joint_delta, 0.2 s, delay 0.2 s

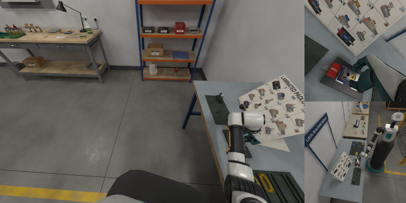R joints 26 14 75 -14 -95 74, 497 -411 54, -3 16 -99, 15 -97 -17, 27, tips 14 24 124, 24 65 126, 6 66 125, -10 43 56, -22 42 51. Torso joints 441. Base. Camera 70 17 691, 66 18 -73, 26 -96 0

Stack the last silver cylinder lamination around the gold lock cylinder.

R500498494498505502485t503520494i499491498m500493498r500500500l501500500 B500500500
